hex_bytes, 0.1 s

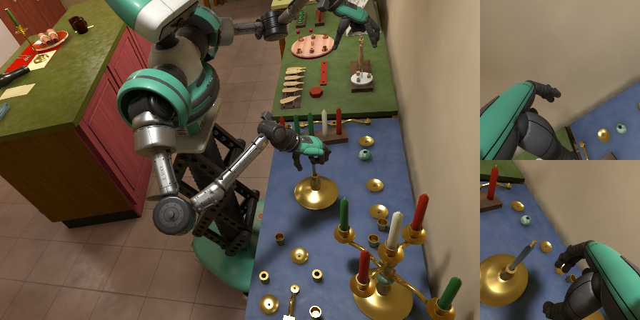R 53 773 714, 0 100 0, 95 0 30, 55, tips 15 12 124, 24 81 125, 7 81 125, -10 40 66, -22 39 59. L 243 556 984, 0 100 0, -98 0 20, 96, tips 15 12 123, 24 -105 124, 6 -106 125, -10 -40 66, -21 -39 60. Base. Camera 1022, -15 70 70, 98 22 0

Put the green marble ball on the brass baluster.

8008028968008008006D28008008008008008008008008008008008008008008008057F989E800800800000800800800800800800800800800800800800800800800800800800
